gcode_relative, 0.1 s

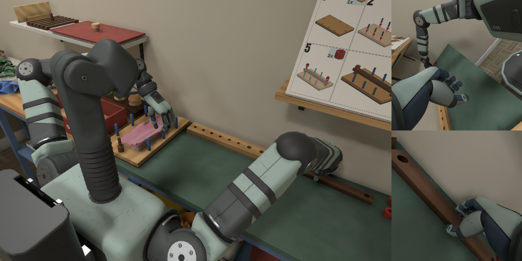R 642 -379 13, 2 0 -100, 100 -5 2, 28, tips 13 23 104, 18 64 105, 3 65 105, -11 65 102. L 368 108 195, -1 0 -100, 0 100 0, 20, tips 13 -22 105, 17 -56 105, 4 -55 105, -10 -56 102. Base. Camera -172 -373 694, 69 44 -58, 55 -84 2

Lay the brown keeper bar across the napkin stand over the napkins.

T1 G91 G1 X0.0 Y0.0 Z0.0 A0.0 B0.0 C0.0 S13.7
T2 G91 G1 X0.0 Y0.0 Z0.0 A0.0 B0.0 C0.0 S20.3
